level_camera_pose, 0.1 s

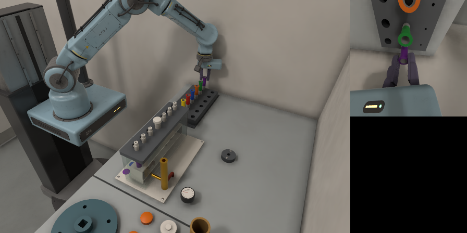R 128 547 990, -1 100 0, -99 -1 16, 19. Camera 1464, 0 62 79, 100 0 0
R532637497499600500401499516019

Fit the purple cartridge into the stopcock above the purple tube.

R532627496500600500402500521015
